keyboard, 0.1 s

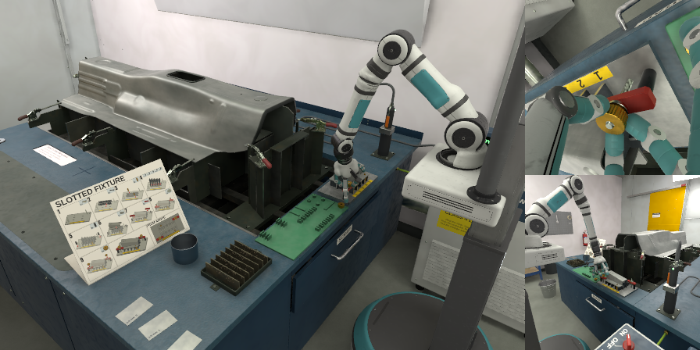R 374 910 1500, 26 92 30, -82 4 57, 20, tips 0 -18 146, 88 -29 145, 13 13 146, -9 16 146, -90 -29 145. Base. Camera 996, 0 50 87, 100 0 0

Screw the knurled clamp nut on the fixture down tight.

> x13 thumb 0 -16 8 middle 10 9 8 ring -6 12 7
